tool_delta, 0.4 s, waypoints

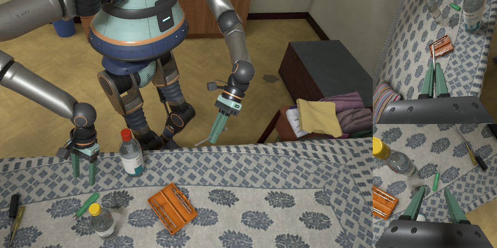R -297 732 382, -17 93 -31, -90 -1 44, 49. L 101 665 491, -38 72 -58, -42 42 80, 4. Camera 896, 2 77 64, 100 -3 0

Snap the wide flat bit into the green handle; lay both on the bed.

R469504586495498516500 L500500500500500500496
